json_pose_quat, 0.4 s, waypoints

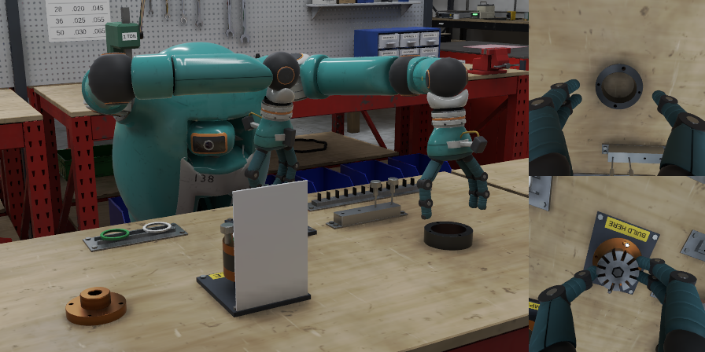R 445 -29 943, -13 -5 -99, -37 93 0, 50, tips 0 -34 145, 12 34 147, -12 34 147. L 677 231 931, 13 0 -99, -1 -100 0, 102, tips 0 60 146, 12 -59 147, -12 -59 147. Base. Camera 1627 -632 1320, -86 43 -26, 45 89 -2
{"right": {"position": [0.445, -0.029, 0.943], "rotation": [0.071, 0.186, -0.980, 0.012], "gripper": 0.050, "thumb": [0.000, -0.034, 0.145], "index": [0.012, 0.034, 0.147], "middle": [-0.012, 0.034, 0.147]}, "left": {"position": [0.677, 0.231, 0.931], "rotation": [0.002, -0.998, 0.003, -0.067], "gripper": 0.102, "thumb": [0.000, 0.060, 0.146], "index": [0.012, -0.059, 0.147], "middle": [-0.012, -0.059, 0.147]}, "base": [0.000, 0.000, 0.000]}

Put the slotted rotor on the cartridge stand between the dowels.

{"right": {"position": [0.445, -0.029, 0.935], "rotation": [0.070, 0.187, -0.980, 0.012], "gripper": 0.035, "thumb": [0.000, -0.017, 0.141], "index": [0.012, 0.021, 0.144], "middle": [-0.012, 0.021, 0.144]}, "left": {"position": [0.677, 0.230, 0.931], "gripper": 0.103, "thumb": [0.000, 0.060, 0.145], "index": [0.012, -0.060, 0.147], "middle": [-0.012, -0.060, 0.147]}}
